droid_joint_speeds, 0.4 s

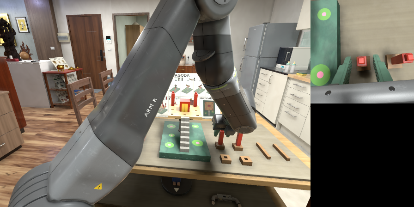R joints 53 46 90 -127 -33 -95, 528 -400 942, 55 -1 -83, -1 -100 0, 40. Torso joints 473. Base. Camera -97 -183 1299, 93 11 -34, 11 -99 0

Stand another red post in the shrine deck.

[0.00, 0.00, 0.00, 0.00, 0.00, 0.00, 1.00, 0.000, 0.000, 0.000, 0.000]
